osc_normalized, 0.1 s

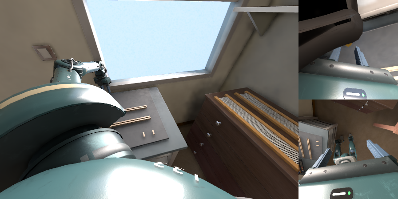R 390 -145 472, 0 0 -100, 0 -100 0, 110. L 269 764 64, -1 0 -100, 54 -84 -1, 42. Base. Head 47 42. Camera 86 61 549, 51 54 -67, 73 -68 0

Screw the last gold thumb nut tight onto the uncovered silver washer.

[0.000, 0.000, 0.000, 0.000, 0.000, 0.000, -1.00, 0.000, 0.000, -0.038, 0.000, 0.000, 0.000, 0.24, 0.000, 0.000, 0.000, 0.000, 0.000]
